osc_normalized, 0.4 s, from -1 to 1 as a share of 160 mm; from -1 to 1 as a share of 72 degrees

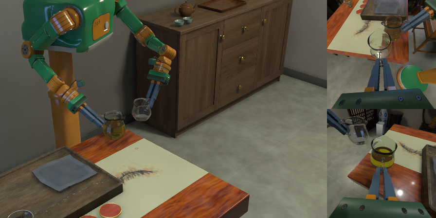R 253 -250 77, 81 4 -58, 4 -100 -1, 8. L 388 -95 116, -5 -68 -73, -100 9 -2, 8. Camera 1130 -1631 1002, -36 81 -47, 91 41 1

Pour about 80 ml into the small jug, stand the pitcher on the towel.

[-0.001, -0.011, 0.018, -0.003, -0.001, 0.014, 1.00, 0.010, 0.013, -0.004, 0.000, 0.000, 0.000, 1.00]
